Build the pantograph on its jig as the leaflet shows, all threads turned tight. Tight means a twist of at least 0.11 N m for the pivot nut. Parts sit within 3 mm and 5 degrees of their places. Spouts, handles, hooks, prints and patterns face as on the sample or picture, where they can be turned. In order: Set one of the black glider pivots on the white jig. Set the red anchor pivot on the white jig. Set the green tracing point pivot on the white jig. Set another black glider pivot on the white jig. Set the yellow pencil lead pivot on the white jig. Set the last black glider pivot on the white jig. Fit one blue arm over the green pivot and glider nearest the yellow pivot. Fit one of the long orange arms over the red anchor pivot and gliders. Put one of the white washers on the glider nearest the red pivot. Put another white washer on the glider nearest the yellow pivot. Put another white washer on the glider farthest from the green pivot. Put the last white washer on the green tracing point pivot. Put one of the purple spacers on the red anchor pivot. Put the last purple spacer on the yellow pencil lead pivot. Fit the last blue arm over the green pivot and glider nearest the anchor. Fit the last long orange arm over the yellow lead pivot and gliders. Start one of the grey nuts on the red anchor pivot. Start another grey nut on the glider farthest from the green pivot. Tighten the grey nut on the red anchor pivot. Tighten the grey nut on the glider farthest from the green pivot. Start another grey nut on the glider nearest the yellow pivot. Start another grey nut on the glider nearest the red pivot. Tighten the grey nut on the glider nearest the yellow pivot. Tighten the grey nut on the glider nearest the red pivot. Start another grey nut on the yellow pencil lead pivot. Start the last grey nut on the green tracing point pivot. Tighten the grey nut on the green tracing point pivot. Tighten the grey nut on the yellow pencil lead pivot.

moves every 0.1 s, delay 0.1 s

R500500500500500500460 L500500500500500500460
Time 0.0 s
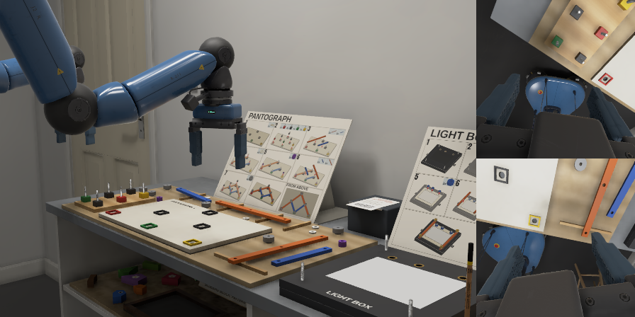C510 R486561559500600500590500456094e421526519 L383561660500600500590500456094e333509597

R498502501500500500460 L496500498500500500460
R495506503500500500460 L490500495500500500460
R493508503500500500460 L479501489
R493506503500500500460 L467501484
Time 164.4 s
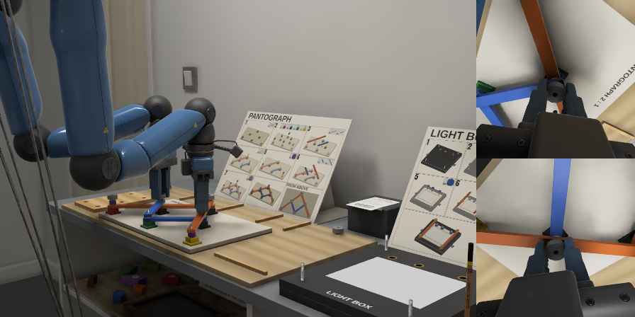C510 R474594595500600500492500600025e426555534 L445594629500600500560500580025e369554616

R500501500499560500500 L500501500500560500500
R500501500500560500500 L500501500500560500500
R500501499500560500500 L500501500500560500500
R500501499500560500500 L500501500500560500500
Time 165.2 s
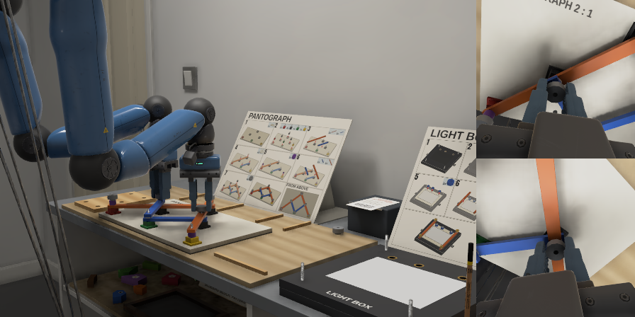C510 R474594595500600500599500486025e426555534 L445594629500600500565500424025e369554616

R499501500500559500500 L500501500500560500500
R500501500500559500500 L500501500500560500500
R500501500500560501500 L500501500501560500500
R500501500500560501500 L500501500501560500500
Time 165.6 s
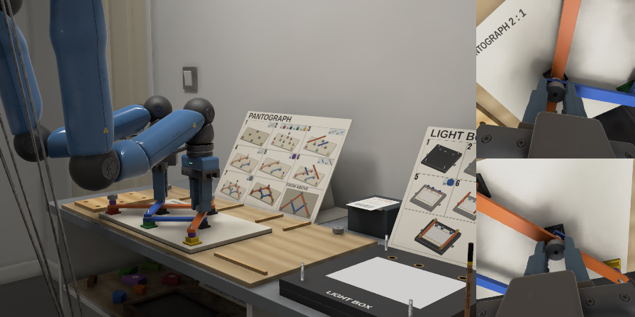C510 R474594595501600500551500414025e426555534 L445594629500600500481500402025e369554616

R499501500500560500500 L500501500500560500500
R499501500500560500500 L500501500500560500500
R500501500500560500500 L500501500500560500500
R500501500500560500500 L500501500500560500500
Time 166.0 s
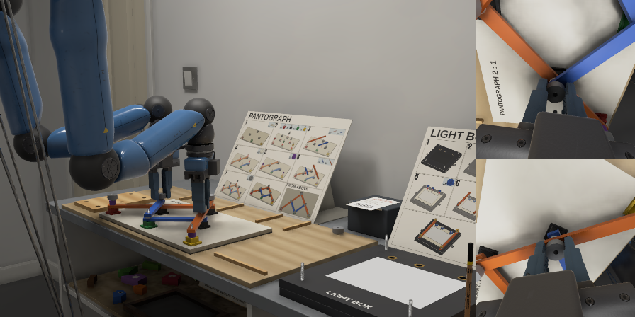C510 R474594595500600500464500407025e426555534 L445594629500600500412500453025e369554616

R500501500500559500500 L500501500500560500500
R500501500500559500500 L500501500500560500500
R500501500500560500500 L500501500500560500500
R500501500500560500500 L500501500500560500500
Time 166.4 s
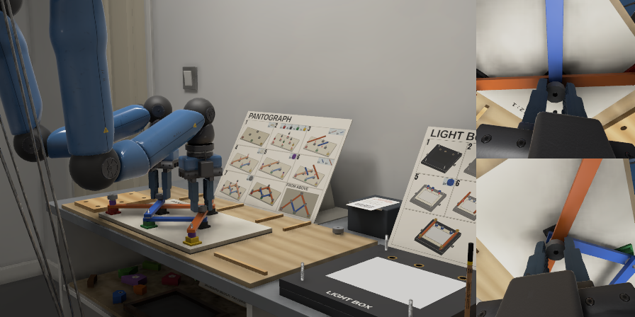C510 R474594595500600500405500469025e426555534 L445594629500600500408500540025e369554616

R500501500500556500510 L500501500500556500511
R500501500500536500500 L500501500500536500500
R500501500500514500500 L500501500500515500500
hold
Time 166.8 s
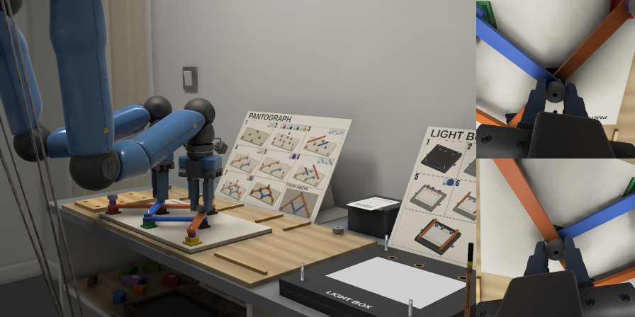C510 R474594595500600500409500542025e426555534 L445595629500600500460500591034e369554616

hold
R500500500500500500500
L500499500
hold
R500499500
hold
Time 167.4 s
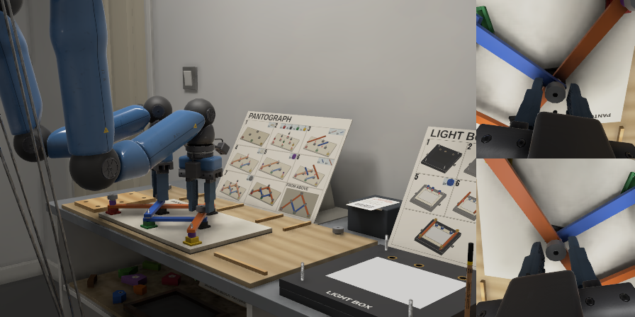C510 R474594595500600500411500545035e426555534 L445595629500600500463500593036e369554616

hold
hold
R499500500500477500500 L500500500500477500500
R499500500500453500500 L500500500500453500500
R500500500500445500500 L500500500500445500500
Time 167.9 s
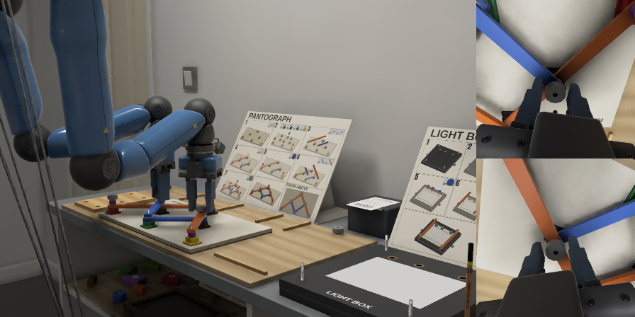C510 R474594595500600500403500522035e426555534 L445595629500600500442500581036e369554616

R500500500500445500500 L500500500500444500500
R500500500500445500500 L500499500500444500500
R500499500500444500500 L500499500500445500500
R500499499500444500500 L500500500500445500500
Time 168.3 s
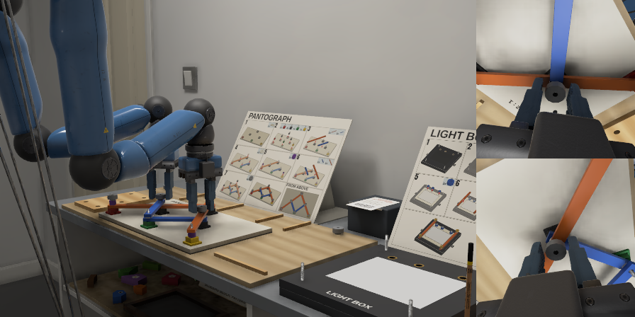C510 R474594595500600500418500443035e426555534 L445594629500600500401500510036e369554616

R500500499500445500500 L500500500500444500500
R500500500500445500500 L500500500500444500500
R500500500500444500500 L500500500500445500500
R500499500500444500500 L500500500500445500500
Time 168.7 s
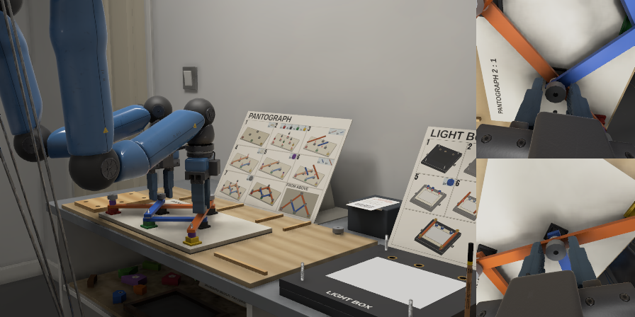C510 R474594595500600500488500401035e426555534 L446595629500600500426500433036e369554616

R499499500499445500500 L500499500500444500500
R500500500500445500500 L500499499500444500500
R500500500500444500500 L500500499500444500500
R500500499500444500500 L500500500500445500500
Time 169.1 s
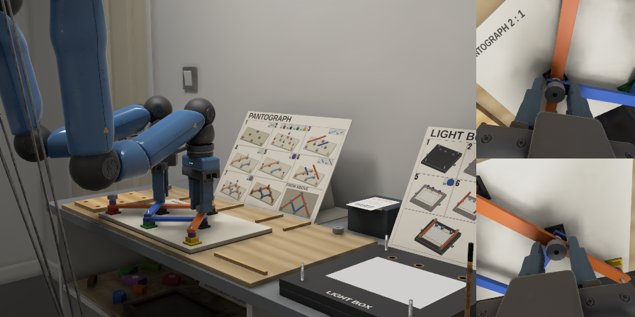C510 R474594595500600500566500425035e426555534 L446594629500600500501500400036e369554616

R500500500500444500500 L500499500500445500500
R500500500500445500500 L500499500500445500500
R500499500500445500500 L500500500500444500500
R500499500500444500500 L499500500500444500500
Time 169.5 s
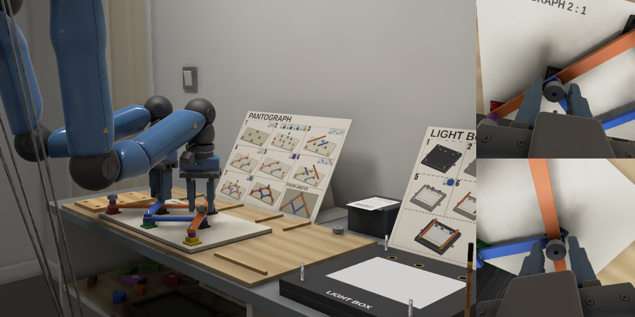C510 R474594595500600500600500500035e426555534 L446594629500600500575500434036e369554616

R500500500500444500500 L499500500500444500500
R499500500500445499500 L500500500500445499500
R500499500500445499500 L500500500500445499500
R500499500500444500500 L500499500500444500500
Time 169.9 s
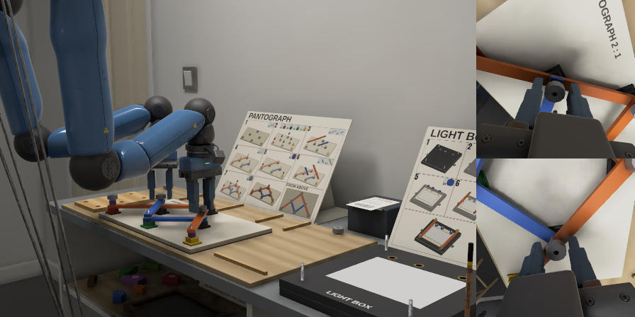C510 R474594595500600500567500575035e426555534 L446594629500600500599500512036e369554616

R500500500500444500500 L500499500500444500500
R500500500500445500500 L500500500500445500500
R500500500500448500465 L500500500500448500465
R500500500500467500500 L500500500500467500500
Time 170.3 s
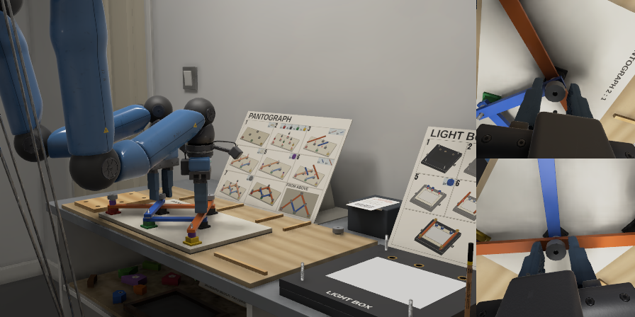C510 R474594595500600500489500599035e426555534 L446594629500600500557500582036e369554616

R500500499500487500500 L500500500500487500500
hold
hold
hold
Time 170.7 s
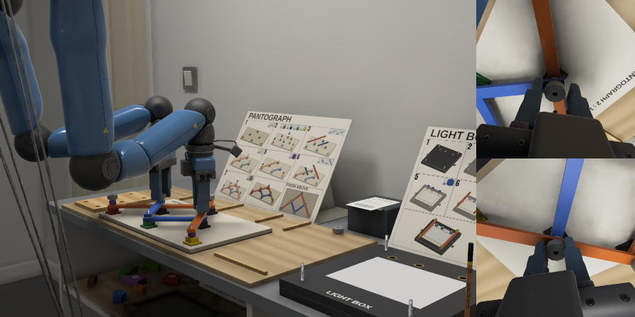C510 R474594594500600500469500595025e426555534 L446594629500600500539500592036e369554616

hold
hold
hold
hold
R500500500500523500500 L500499500500523500500
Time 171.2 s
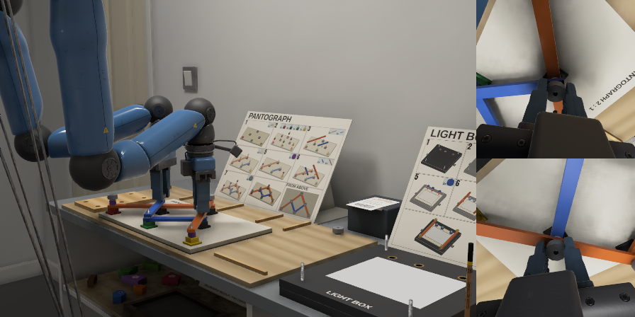C510 R474594594500600500469500595025e426555534 L446594629500600500539500592024e369554616

R500500500500547500500 L500499500500547500500
R500500500500555500500 L500499500500555500500
R500500500500555500500 L500500500500555500500
R500500500500556500500 L500500500500556500500
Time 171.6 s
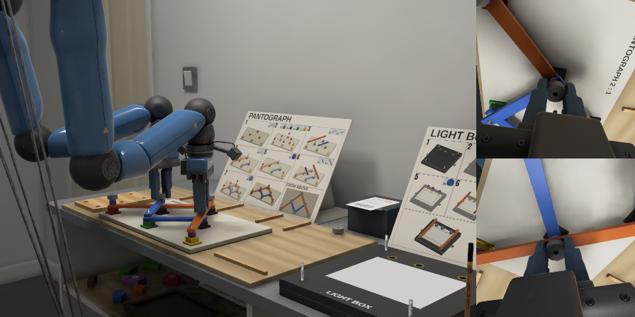C510 R474594594500600500524500597025e426555534 L446594629500600500582500558024e369554616

R500500500500556500500 L500500500500556500500
R500500500500555500500 L500500500500555500500
R500500500500555500500 L500500500500556500500
R500500500500556500500 L500500500500556500500
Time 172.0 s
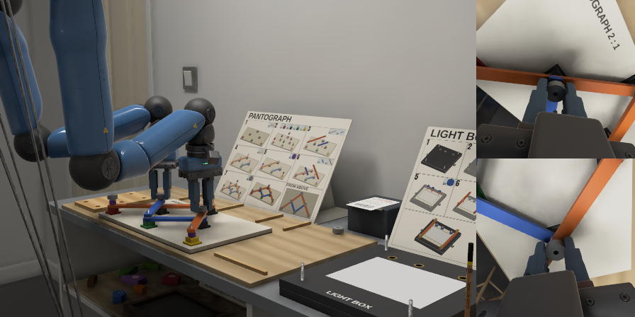C510 R474594595500600500588500547025e426555534 L445594629500600500597500477024e369554616

R500500500500556500500 L500500500500556500500
R500500500500556500500 L500500500500555500500
R500500500500556500500 L500500500500555500500
R500500500500555500500 L501500500500556500500
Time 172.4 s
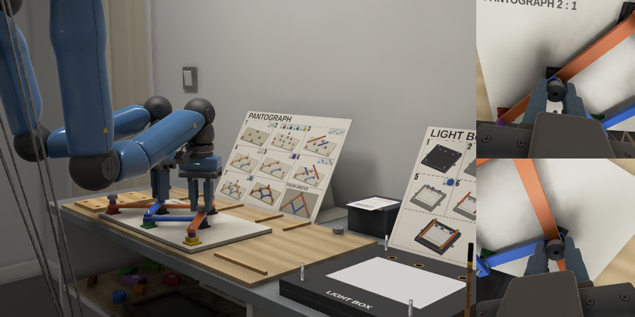C510 R474594595500600500594500465025e426555534 L445594629500600500548500412024e369554616

R500500500500555500500 L501500500500556500500
R500500500500556500500 L501500500500556500500
R500500500500556501500 L501500500500556499500
R500500499500556501500 L501500500500556499500
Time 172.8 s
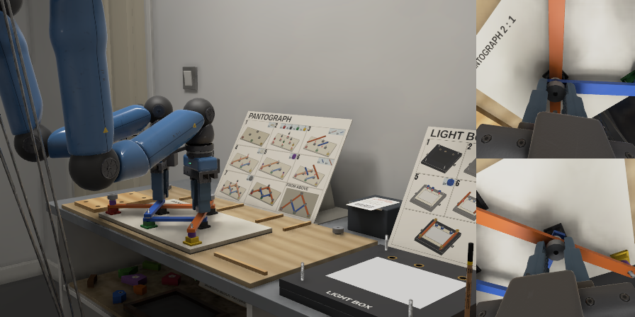C510 R474594595501600500537500407025e426555534 L445595629499600500466500406024e369554616

R500500499500556500500 L501500500500555499500
R500500500500556500500 L501500500500555500500
R500500500500555500500 L500500500500556499500
R500500500500555500500 L500500500500556499500
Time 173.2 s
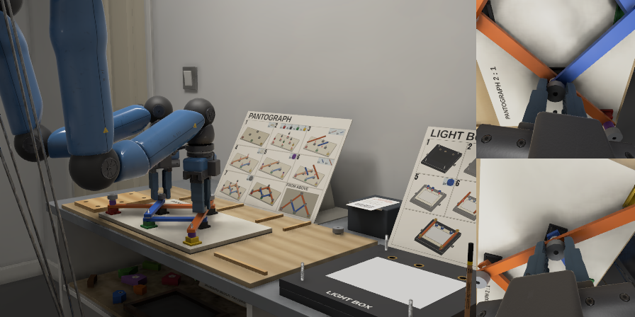C510 R474594595500600500454500411025e426555534 L445595629499600500407499462024e369554616

R499500500500556500500 L500500499500556500500
R499500500500556500500 L500500499500556500500
R500500500500555501500 L500500499500555500500
R500500500500555501500 L500500500500555500500
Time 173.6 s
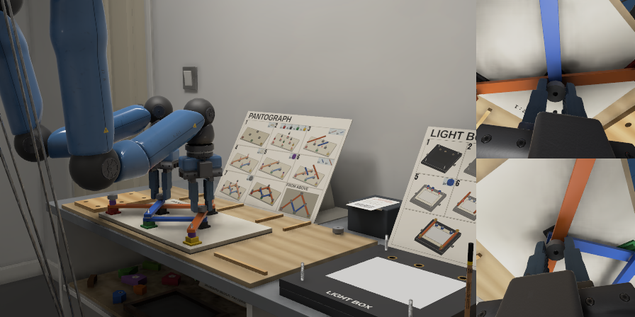C510 R474594595501600500403501475025e426555534 L446595629500600500411500545024e369554616

R499500500500552500510 L500500500499552500511
R499500500500534500500 L500500500499533500500
R499500500501513500500 L500500500500513500500
R500500500500503500500
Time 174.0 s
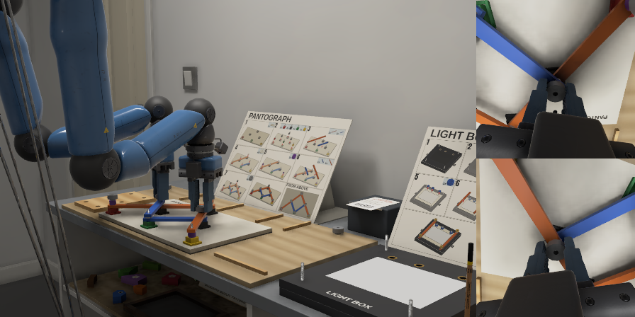C510 R474594595500600500410500543030e426555534 L446595629500600500460500592024e369554616

hold
hold
hold
hold
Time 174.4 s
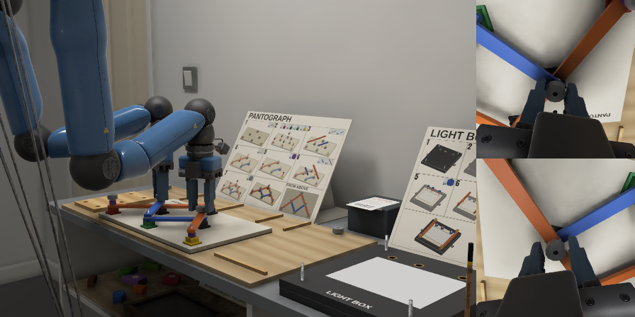C510 R474594595500600500411500545035e426555534 L446595629500600500462500593035e369554616

hold
R500499500500477500500 L500499500500477500500
R500499500500453500500 L500499500500454500500
R500500500500445500500 L500500500500445499500
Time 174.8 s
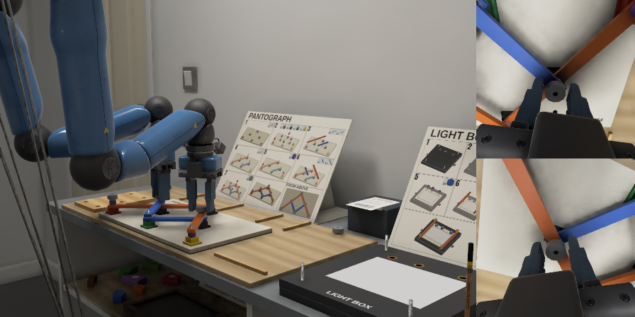C510 R474594595500600500403500523035e426555534 L446595629500600500441500581035e369554616

R500500500500445500500 L500500499500444499500
R500500499500444500500 L500500499500445500500
R500500499500444500500 L500500500500445500500
R500500500500445500500 L500500500500444500500
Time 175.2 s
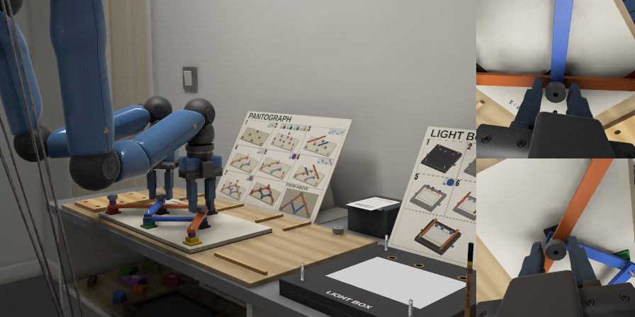C510 R474594594500600500418500442035e426555534 L446595629500600500401500511035e369554616

R500500500500444500500 L499499500500444500500
R499500500500444501500 L500499500500445500500
R499499500500445501500 L500500500500445500500
R500499500500445500500 L500500500500444500500
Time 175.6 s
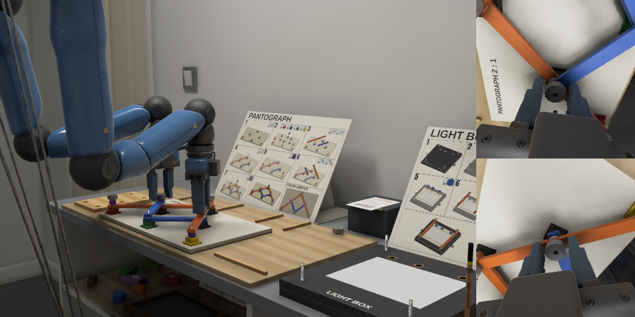C510 R474594595500600500489500401035e426555534 L446595629500600500426500433035e369554616

R500500500500444500500 L500500500500444500500
R500500500500444500500 L500500500500444500500
R500500500500444500500 L500500500500444500500
R500500500500445500500 L500500500500445500500
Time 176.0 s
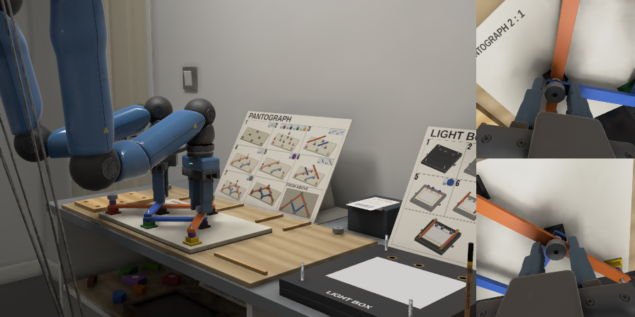C510 R474594595500600500567500425035e426555534 L446595629500600500501500400035e369554616

R500500500500445500500 L500499500500445500500
R500500500500444500500 L500499500500444500500
R500499500500444500500 L500500500500444499500
R500499500500444500500 L499500500500444499500
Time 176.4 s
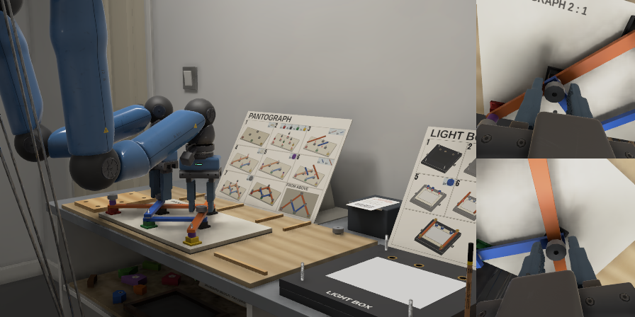C510 R474594595500600500600500500035e426555534 L446595629500600500575500434035e369554616

R500500500500445500500 L499500500500445500500
R500500500500445500500 L500500500500445500500
R500500500500444500500 L500500500500444500500
R500500500500444500500 L500500500500444500500
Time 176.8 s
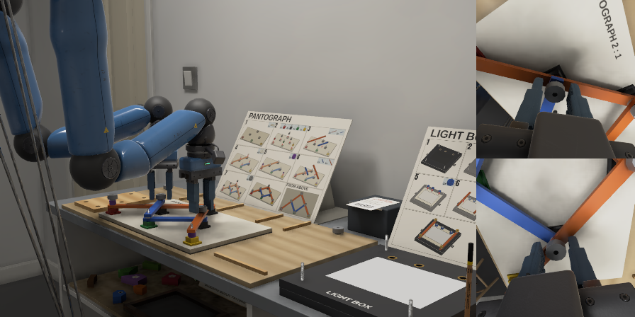C510 R474594595500600500574500567035e426555534 L446595629500600500600500502035e369554616

R500500500500444500500 L500499500500444500500
R500499500501445500500 L500499500500445500500
R499499500501448500465 L500500500500448500465
R499500499500467500500 L500500499500467500500
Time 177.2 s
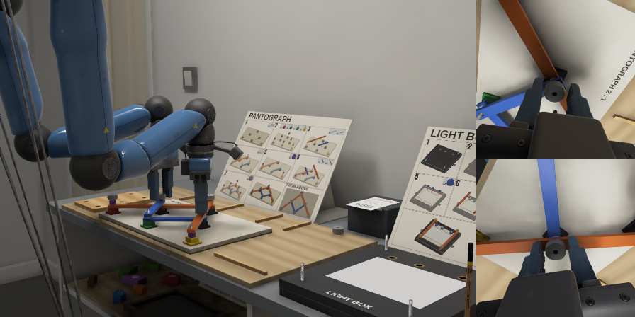C510 R474594595500600500489500599035e426555534 L446595629500600500557500582035e369554616

R500500499500487500500 L500500499500487499500
hold
R500500500
hold
